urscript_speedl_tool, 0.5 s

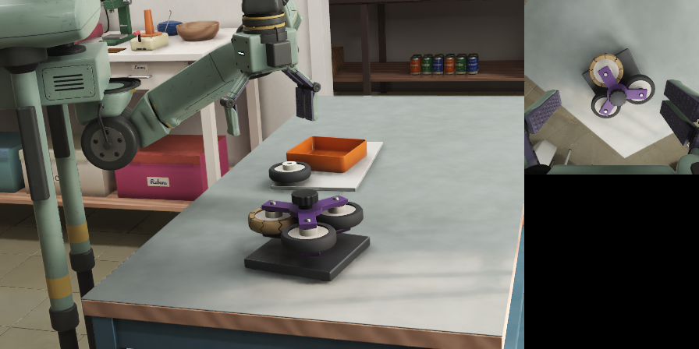R -11 339 1303, 0 100 0, 85 0 52, 120. Base. Camera 543, -2 30 95, 100 7 0

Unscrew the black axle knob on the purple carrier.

speedl(in_tool([-0.066, 0.016, 0.063, 0.00, 0.00, 0.18]), a=5)
rq_move(93)
set_base([0.000, 0.000, 0.000])
